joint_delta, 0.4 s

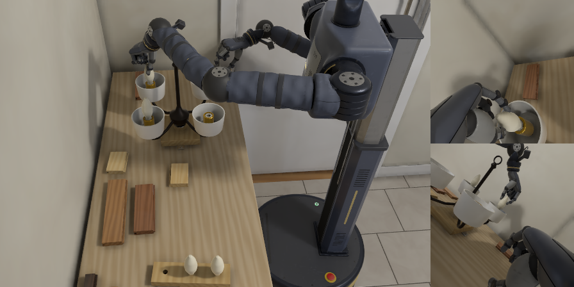R joints -29 24 35 131 79 -55 -41, 393 -325 962, 47 24 -85, 76 38 53, 32, tips 15 14 124, 15 79 126, 6 44 74, -10 40 66, -21 39 60. L joints 89 -4 -84 53 75 -59 17, 652 -148 1063, 0 0 -100, -74 67 0, 5, tips 2 -34 124, 27 -62 125, 6 -45 70, -10 -42 61, -22 -41 56. Torso joints 740. Base. Camera 389 1093 1894, 2 -72 -69, -100 -3 0

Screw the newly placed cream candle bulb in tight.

R500500500501500500500500t500500500i500500500m500500500r500500500l500500500 L500501500501500500500502t495503500i506499500m500500500r500500500l501500499 B500500500
